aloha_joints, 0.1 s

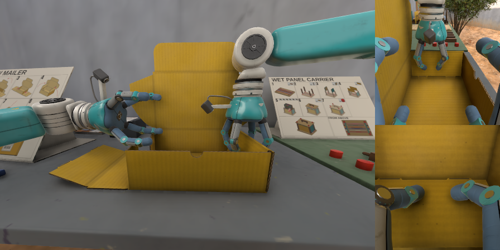R joints 89 46 -75 103 92 -88 121, 454 -135 41, 1 -3 -100, 68 -73 3, 40, tips 0 -28 122, 28 0 122, 0 25 121, -26 0 121. L joints 42 49 -37 103 -38 47 -120, 447 78 122, -4 -100 -1, -70 2 71, 106, tips 0 59 123, 60 0 123, 0 -60 124, -59 0 123. Torso joints 319. Base. Head 0 12. Camera 170 0 162, 98 0 -21, 0 -100 0
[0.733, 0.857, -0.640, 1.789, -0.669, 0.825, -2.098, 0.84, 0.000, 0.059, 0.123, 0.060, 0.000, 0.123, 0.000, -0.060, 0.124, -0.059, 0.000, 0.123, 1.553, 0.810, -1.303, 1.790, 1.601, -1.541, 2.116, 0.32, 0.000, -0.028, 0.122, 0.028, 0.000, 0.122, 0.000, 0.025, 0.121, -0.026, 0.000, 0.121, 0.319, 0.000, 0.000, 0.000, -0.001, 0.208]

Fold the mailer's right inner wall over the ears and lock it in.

[0.715, 0.842, -0.644, 1.765, -0.669, 0.837, -2.117, 0.99, 0.000, 0.059, 0.123, 0.060, 0.000, 0.123, 0.000, -0.079, 0.116, -0.069, 0.000, 0.120, 1.551, 0.809, -1.304, 1.787, 1.600, -1.540, 2.115, 0.24, 0.000, -0.022, 0.120, 0.020, 0.000, 0.120, 0.000, 0.020, 0.120, -0.021, 0.000, 0.120, 0.318, 0.000, 0.000, 0.000, -0.001, 0.208]
